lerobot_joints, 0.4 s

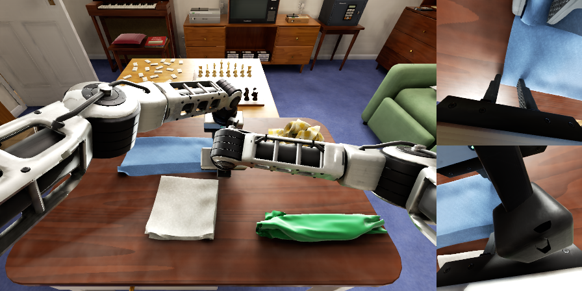R joints 61 18 -85 96 35 -79 79, 483 -8 816, 47 6 -88, 3 -100 -5, 28. L joints 81 -9 -112 35 89 -63 -131, 600 -11 815, 25 4 -97, -1 100 4, 34. Torso joints 402. Base. Head 0 46. Camera 120 0 1276, 70 0 -72, 0 -100 0
{"right_j1.pos": 61.2, "right_j2.pos": 18.3, "right_j3.pos": -85.4, "right_j4.pos": 96.1, "right_j5.pos": 35.2, "right_j6.pos": -79.0, "right_j7.pos": 79.3, "right_grip.pos": 25, "left_j1.pos": 81.5, "left_j2.pos": -9.1, "left_j3.pos": -112.0, "left_j4.pos": 35.2, "left_j5.pos": 88.9, "left_j6.pos": -63.0, "left_j7.pos": -130.5, "left_grip.pos": 31, "t1.pos": 401.7, "forward.pos": 0.0, "left.pos": 0.0, "turn_left.pos": 0.0, "pan.pos": 0.0, "tilt.pos": 45.8}

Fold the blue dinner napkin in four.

{"right_j1.pos": 61.3, "right_j2.pos": 18.1, "right_j3.pos": -85.6, "right_j4.pos": 95.7, "right_j5.pos": 35.3, "right_j6.pos": -79.3, "right_j7.pos": 79.1, "right_grip.pos": 20, "left_j1.pos": 81.3, "left_j2.pos": -9.3, "left_j3.pos": -112.3, "left_j4.pos": 35.1, "left_j5.pos": 88.6, "left_j6.pos": -63.0, "left_j7.pos": -130.4, "left_grip.pos": 25, "t1.pos": 401.5, "forward.pos": -0.1, "left.pos": 0.0, "turn_left.pos": 0.0, "pan.pos": 0.0, "tilt.pos": 45.7}
